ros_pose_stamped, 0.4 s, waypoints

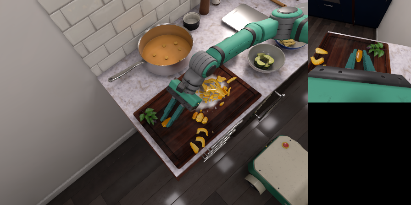R 511 525 41, -3 70 -71, 100 4 0, 24. Camera 262 646 784, 42 -16 -89, -62 -77 -15
pose: {position: {x: 0.5111, y: 0.5246, z: 0.0405}, orientation: {x: -0.639, y: -0.669, z: -0.262, w: 0.273}}
gripper: {position: 0.0243}

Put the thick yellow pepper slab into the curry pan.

pose: {position: {x: 0.5106, y: 0.5236, z: 0.0404}, orientation: {x: -0.640, y: -0.669, z: -0.262, w: 0.273}}
gripper: {position: 0.0238}
